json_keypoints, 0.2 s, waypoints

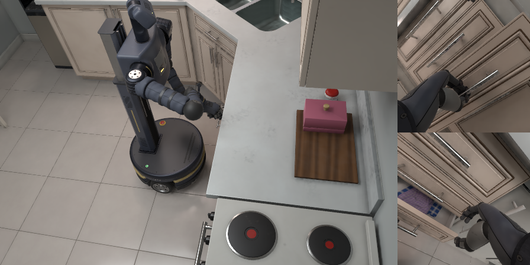R 405 -71 692, 7 -1 -100, 100 1 7, 44, tips 15 17 125, 24 76 126, 6 76 125, -10 40 66, -22 40 59. L 391 115 486, 70 1 -71, -71 -1 -70, 0, tips 16 -41 123, 23 -48 124, 5 -44 121, -10 -42 56, -22 -42 51. Base. Camera 765 -1379 2196, -22 60 -77, 97 21 -11
{"right": {"points": [396.2, -70.5, 811.8, 373.2, -71.3, 689.7, 436.9, -70.9, 694.4], "thumb": [15.3, 17.3, 124.8], "index": [23.8, 76.5, 125.8], "middle": [6.1, 75.8, 125.4], "ring": [-9.7, 39.9, 65.8], "little": [-21.6, 39.6, 59.4]}, "left": {"points": [306.9, 113.9, 571.0, 384.3, 114.9, 478.7, 398.5, 115.1, 492.8], "thumb": [15.6, -41.3, 122.7], "index": [23.5, -48.2, 124.3], "middle": [5.2, -44.0, 120.9], "ring": [-10.0, -42.2, 56.1], "little": [-21.9, -41.9, 50.6]}, "base": [0.0, 0.0, 0.000]}

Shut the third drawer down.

{"right": {"points": [395.9, -70.7, 811.8, 373.0, -71.5, 689.8, 436.6, -71.1, 694.5], "thumb": [15.4, 17.4, 124.8], "index": [23.7, 76.6, 125.7], "middle": [6.1, 75.9, 125.4], "ring": [-9.7, 39.8, 65.8], "little": [-21.3, 39.6, 59.0]}, "left": {"points": [331.8, 112.7, 575.6, 409.6, 113.9, 483.6, 423.7, 114.1, 497.7], "thumb": [21.8, -80.5, 97.6], "index": [16.6, -27.5, 112.4], "middle": [4.5, -31.4, 111.5], "ring": [-10.3, -42.0, 56.4], "little": [-21.4, -41.5, 50.8]}}
